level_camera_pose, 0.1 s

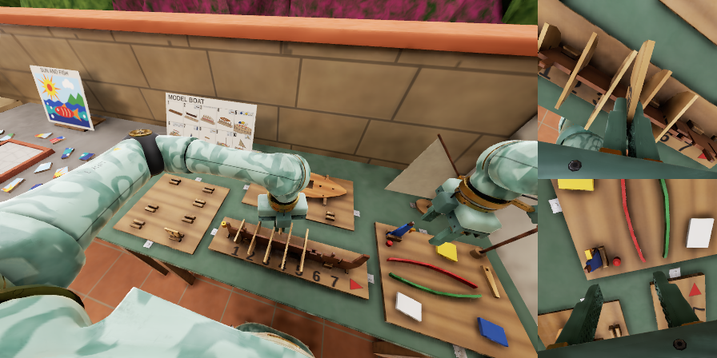R 397 401 207, 0 100 0, -28 0 -96, 55. L 30 452 240, -1 100 0, 100 1 5, 4. Base. Head 17 47. Camera 570, 0 73 68, 100 0 0
R599600302500600500472500404055 L507613310499600500600501505004 B500500500 E500500

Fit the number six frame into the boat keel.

L519613302500600500600500492000
